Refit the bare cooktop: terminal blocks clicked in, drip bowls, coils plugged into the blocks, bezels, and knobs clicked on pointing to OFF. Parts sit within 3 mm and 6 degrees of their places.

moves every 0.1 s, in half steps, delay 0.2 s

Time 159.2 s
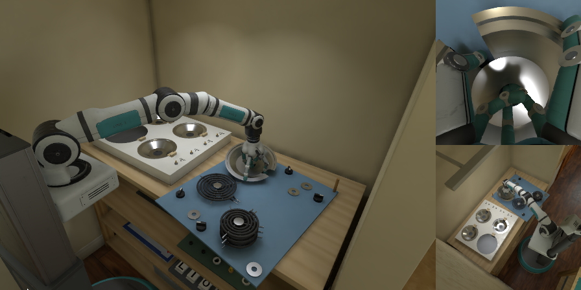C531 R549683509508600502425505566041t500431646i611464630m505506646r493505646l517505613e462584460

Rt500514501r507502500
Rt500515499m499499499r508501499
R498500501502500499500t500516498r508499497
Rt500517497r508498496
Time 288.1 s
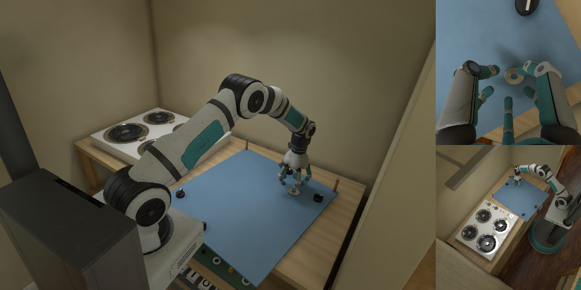C531 R587673468499600500560500420062t500461647i537488647m523532647r477532646l464488647e519558411

R501498496501500498500
R498498499
hold
hold
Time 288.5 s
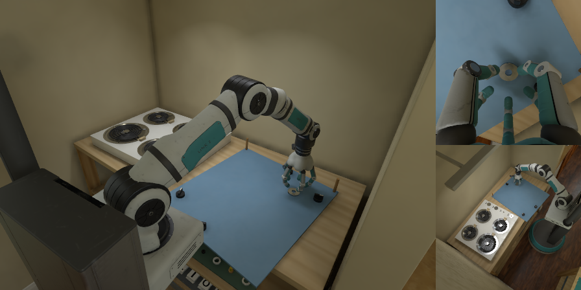C531 R589673467500600500560500420062t500461647i537488647m523532647r477532646l464488647e521559410

hold
R498498499
R496498501
hold
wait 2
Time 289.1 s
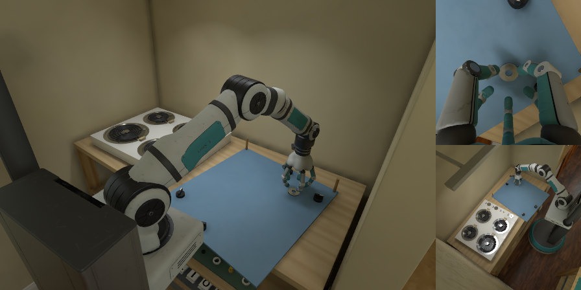C531 R589673467500600500560500420062t500461647i537488647m523532647r477532646l464488647e521559410

R501516498
R500534500
R500544500
R500540500500498500500
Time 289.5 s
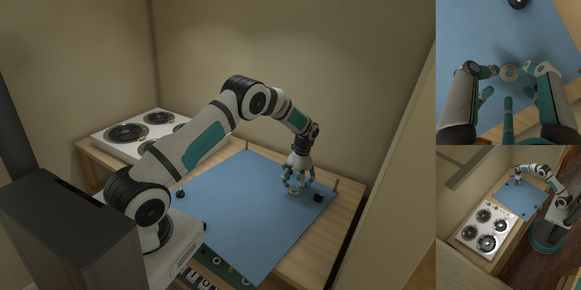C531 R589674467500600500560500420062t500461647i537488647m523532647r477532646l464488647e521560410

R499532498
R499518498500500500500
R499508498
hold
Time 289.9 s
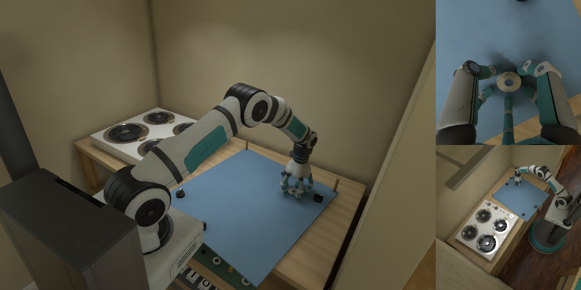C531 R589683467500600500561500421062t500461647i537488647m523532647r477532646l464488647e523565412

hold
Rt500504500i497501500m498497500r502497500l504501500
Rt500505500i495501500m497496500r503496500l505502500
Rt500505500
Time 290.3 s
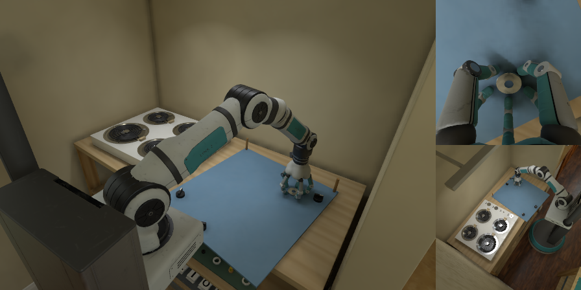C531 R589684467500600500561500420062t500461647i537488647m523532647r477532646l463488647e523566412

Rt500505500i495501500m497496500r503496500l505502500
Rt500505500i495502500m497496500r503496500l505502500
Rt500505500m497496500l505502500
Rt500505500i495502500m497496500r503496500l505501500
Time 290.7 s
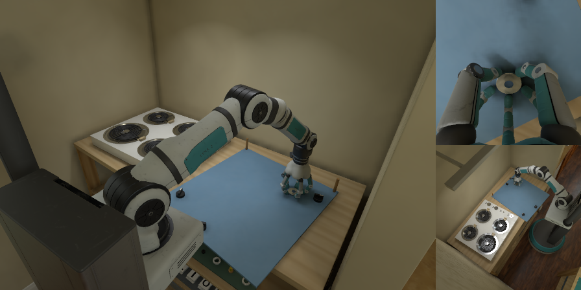C531 R589684467500600500561500420050t500468647i532489647m520528647r481527646l467490647e523566412

Rt500501500i495502500m500499500r503496500l505501500
Ri499500500r499500500l506501500
Rt500505498i494502498m496494498r503495498l506502498
Rt500508497i492503496m494492496r505493496l508503496
Ri491503496
Rl507502497
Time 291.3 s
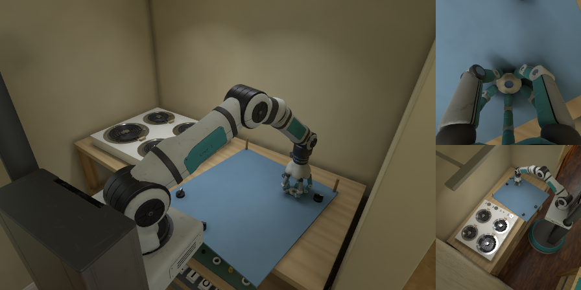C531 R589684467500600500561500420044t500471647i528491647m518526647r482524647l472491647e523566412

Ri493502497
Rm496495498
Rt500502499i494502498m497495498r504495498l506502498
Rt500503499m496494498r505494498l508502497
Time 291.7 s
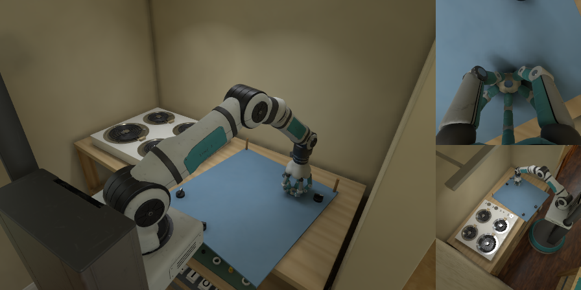C531 R589683468500600500561500420036t500476645i525492645m516522645r484522645l475492645e523566412

Rt500504498i492503497m495493497r505493497l509503496
Rt500505498i491503496m494492496r506492496l510503496
Rt500506497i490504495m494491495r507491495l511503495
Rt500507497i488504495m493490495r508490495l512504495
Ri487504494m492489495r508489494l514504494
R497500497t500508496i486505493m491488494r509488493l515505493
R497484497t500509496i485505493m491487493r510487493l516505492
R486466504t500510495i484506492m490486492r510487492l517506491
R465450515t500511495i483506491m489486491r511486491l518506491
R436448527t500512494i481506490m488485490r512485490l519506490
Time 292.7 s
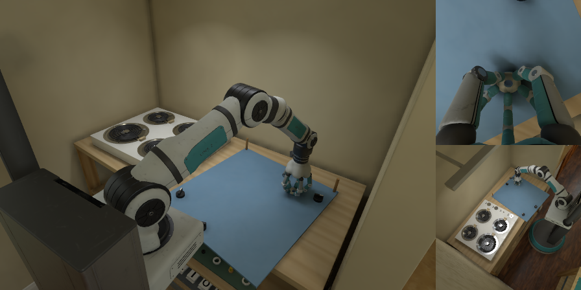C531 R589681468500600500561500420035t500476645i525491646m516522645r484520645l475492646e523565412

R409456540
R392468548
R388476551
R388478551
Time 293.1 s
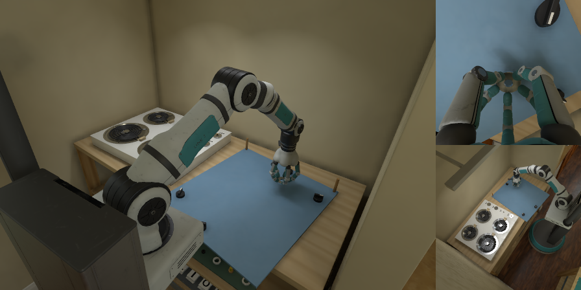C531 R573672475500600500561500420035t500476645i525491646m516522645r483520645l475492646e515554413

R388480551
R388482551
R388482549
R388480549
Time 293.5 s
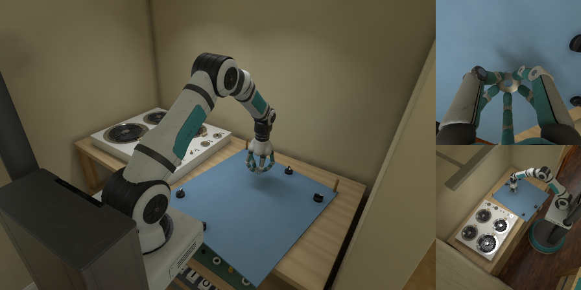C531 R548668487500600500561500420035t500476645i525491646m516522645r483520645l475492646e502547417

R388480551
R389480551
R390482549
R390480549
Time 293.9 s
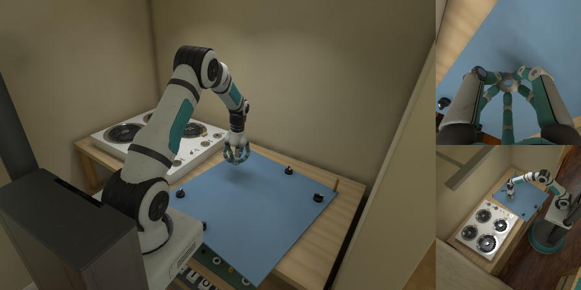C531 R524664498501600500561500420035t500476645i525491646m516522645r483520645l475492646e490543421

R390480549
R390480549
R392482548
R400484544
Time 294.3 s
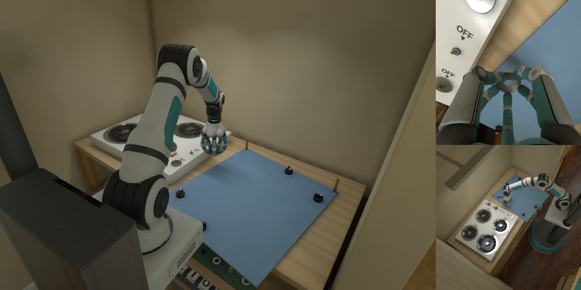C531 R499660510500600500561500420035t500476645i525491646m516522645r483520645l475492646e479543425

R417486536
R438486526
R460490516
R479494508
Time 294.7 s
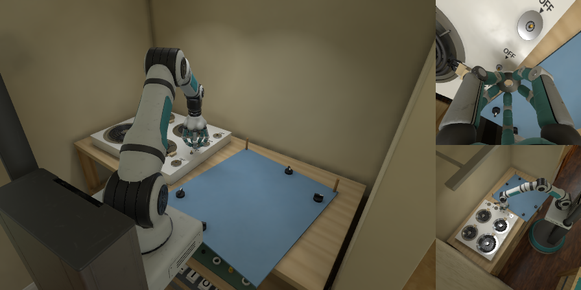C531 R479657520500600500561500420035t500476645i525491646m516522645r483520645l475492646e469546430

R493496502
hold
hold
hold
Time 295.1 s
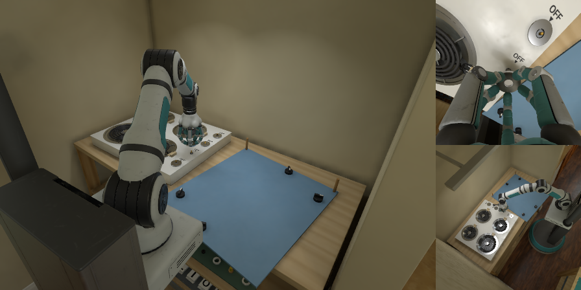C531 R474656522500600500561500420035t500476645i525491646m516522645r483520645l475492646e466547431

hold
R501498496
R504498495
hold
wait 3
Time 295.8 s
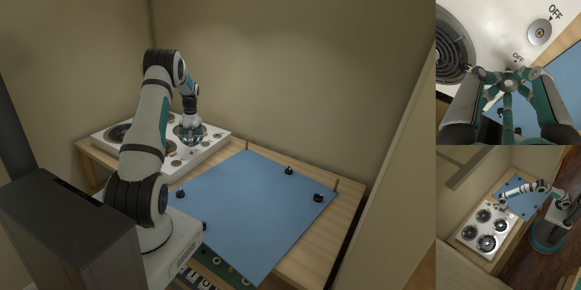C531 R475656522500600500561500420035t500476645i525491646m516522645r483520645l475492646e467547431

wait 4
R499512496
R499528496
R499538498
R501540498
R501536496
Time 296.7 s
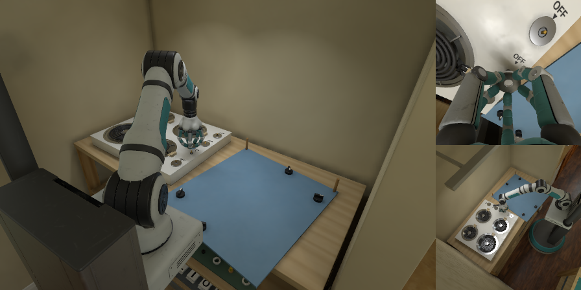C531 R475660521500600500561500420035t500476645i525491646m516522645r483520645l475492646e467548432

R501530496502500501500
R501518498
R501510498
hold
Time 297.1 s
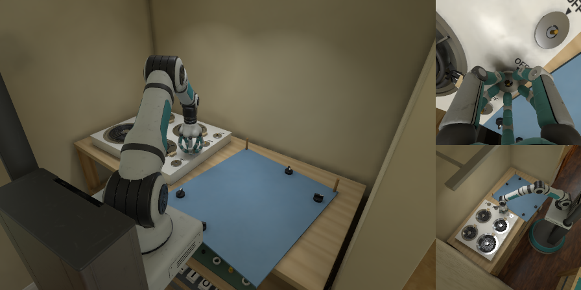C531 R475668521500600500561500420035t500476645i525491646m516522645r483520645l475492646e467552434

R501500496
hold
hold
Rt500510494i483506491m490486491r512487491l517505491
Rt500502498i493503496m496494496r505496496l507501496
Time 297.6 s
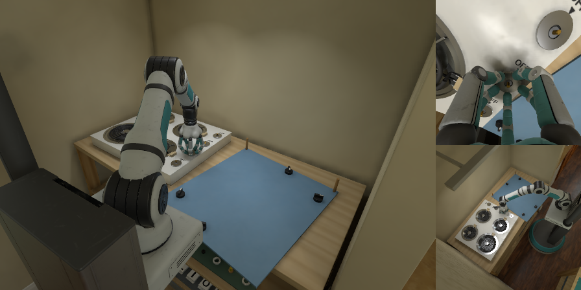C531 R474669521500600501561501420035t500476645i525491646m516522645r483520645l475493646e467552435

Rt500492501i505499500m503504500r498506500l495497500
Rt500488501i509498501m505508501r496509501l491496501
Rt500488502i511498502m506509502r494511503l489496502
Rt500494501i507498501m504506502r496506502l493498501
Rm501502501
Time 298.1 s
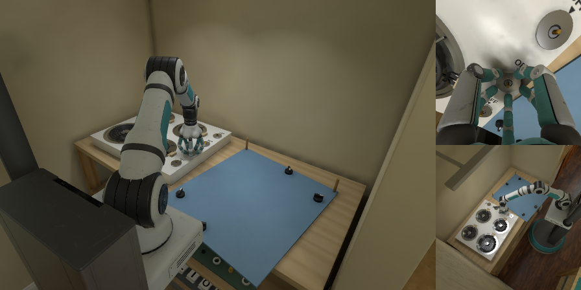C531 R475669521500600500561501420048t500467646i530490646m519526646r481525645l470490646e467552435

hold
R499488498l501500500
R499468498i499500500
R501458496
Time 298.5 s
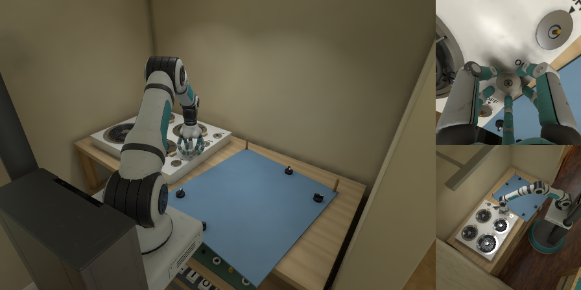C531 R475669521500600500561500420057t500463647i535489647m521529647r479529647l465489646e467552435

R501458496
R501470498
R501484498
hold
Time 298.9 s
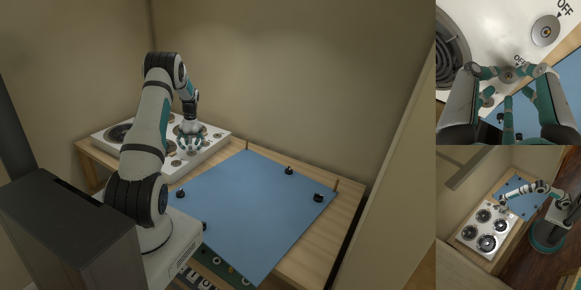C531 R474661521500600501561501420056t500463647i534489646m521529647r479529647l466489646e467549432

hold
R499498483500498500500t500502500i499501500m499498500r501498500l501501500
R496500463500494500500t500505500i496502500m497495500r503496500l504502500
R494500436500490500500t500505500i496501500r503496500
